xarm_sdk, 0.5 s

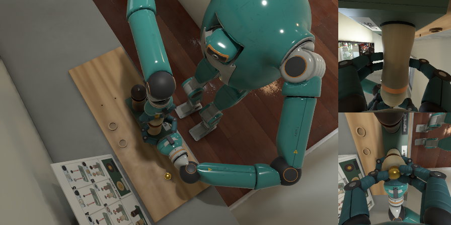R 465 101 187, 0 -1 -100, -100 0 0, 16, tips 0 -19 129, 12 16 130, -12 13 131. L 465 89 99, -1 -97 -26, 100 -1 0, 43, tips 0 33 130, 12 -26 130, -12 -28 131. Base. Camera 647 326 1010, -25 -24 -94, -84 54 9
right.set_servo_cartesian([464.9, 101.1, 186.8, 179.9, -0.5, -90.1])
right.set_gripper_position(107)
right.move_thumb(0.0, -18.5, 129.4)
right.move_index(11.5, 15.9, 130.2)
right.move_middle(-11.5, 13.1, 131.0)
left.set_servo_cartesian([465.2, 89.3, 99.2, 180.0, 74.9, 89.4])
left.set_gripper_position(288)
left.move_thumb(0.0, 32.8, 130.3)
left.move_index(11.5, -26.5, 130.3)
left.move_middle(-11.5, -27.7, 130.7)
base.move(0.0, 0.0, 0.0)

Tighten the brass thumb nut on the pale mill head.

right.set_servo_cartesian([467.3, 101.1, 186.8, 180.4, 0.1, -131.4])
right.set_gripper_position(8)
right.move_thumb(0.0, -7.5, 123.4)
right.move_index(11.5, 5.8, 125.2)
right.move_middle(-11.5, 3.0, 124.0)
left.set_servo_cartesian([465.6, 89.7, 98.5, 179.8, 74.9, 89.3])
left.set_gripper_position(188)
left.move_thumb(0.0, 20.1, 125.5)
left.move_index(11.5, -16.6, 126.6)
left.move_middle(-11.5, -16.8, 126.8)
